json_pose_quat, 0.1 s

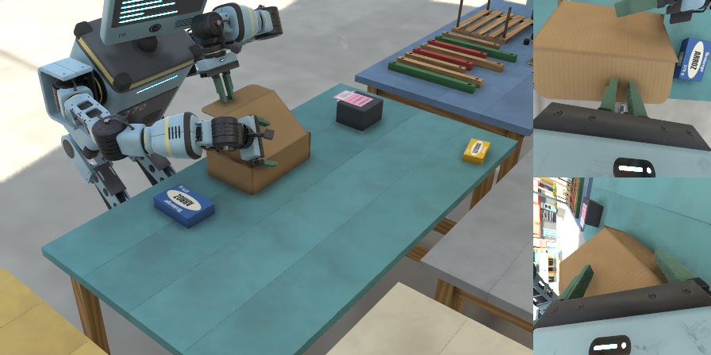R 674 -14 125, -2 84 -54, 59 -43 -69, 109. L 500 3 211, 35 -4 -93, -13 -99 0, 18. Base. Camera 1654 -1156 990, -55 63 -54, 76 65 -1
{"right": {"position": [0.674, -0.014, 0.125], "rotation": [0.460, -0.833, -0.275, -0.139], "gripper": 0.109}, "left": {"position": [0.500, 0.003, 0.211], "rotation": [0.010, 0.981, -0.063, 0.181], "gripper": 0.018}, "base": [0.000, 0.000, 0.000]}

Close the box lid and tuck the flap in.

{"right": {"position": [0.666, -0.011, 0.117], "rotation": [0.457, -0.828, -0.289, -0.147]}, "left": {"position": [0.497, 0.006, 0.226], "rotation": [0.009, 0.981, -0.063, 0.181]}}
